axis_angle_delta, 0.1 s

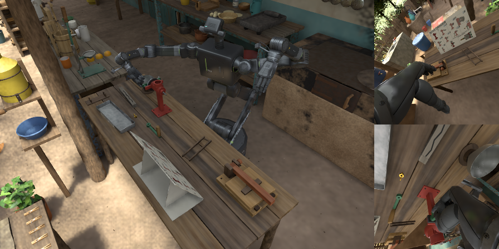R 516 -328 194, 20 92 -34, -47 -21 -86, 0, tips 21 44 80, 18 44 123, 6 44 75, -10 40 66, -22 39 60. L 352 455 397, 0 0 -100, -100 0 0, 96, tips 15 12 123, 21 -106 124, 4 -106 125, -13 -107 122, -28 -104 102. Base. Camera 1452 889 1171, -56 -49 -67, -62 78 -5

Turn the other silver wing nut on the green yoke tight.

right position: -1.2 0.3 -0.9; rotation: -0.85 -0.14 -0.50 0.1; thumb: 0.0 0.0 0.0; index: 0.0 0.1 0.0; middle: 0.0 0.0 0.0; ring: 0.0 0.0 0.0; little: 0.0 0.0 0.1
left position: 0.0 0.0 0.0; thumb: 0.0 0.0 0.0
base: 0.0 0.0 0.0
